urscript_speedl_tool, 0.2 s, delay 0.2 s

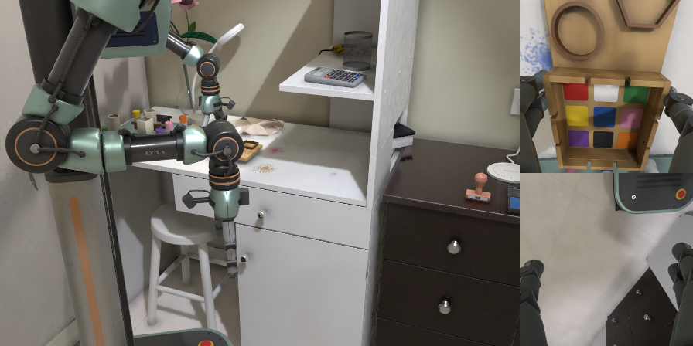R -77 615 938, 0 100 0, -15 0 99, 126, tips 0 -75 146, 12 74 147, -12 74 147. L -167 659 1675, 0 100 0, -42 0 -91, 110, tips 0 64 146, 12 -63 147, -12 -63 147. Base. Camera 1462, -1 43 90, 100 2 0

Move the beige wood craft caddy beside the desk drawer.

speedl(in_tool([0.000, 0.000, 0.000, 0.00, 0.00, 0.00]), a=5) # right
rq_move(0) # right
set_thumb([0.000, 0.000, 0.000]) # right
set_index([0.000, 0.000, 0.000]) # right
set_middle([0.000, 0.000, 0.000]) # right
speedl(in_tool([-0.049, 0.144, 0.005, 0.00, 0.00, 0.00]), a=5) # left
rq_move(64) # left
set_thumb([0.000, 0.000, 0.000]) # left
set_index([0.000, 0.000, 0.000]) # left
set_middle([0.000, 0.000, 0.000]) # left
set_base([0.000, 0.000, 0.00])
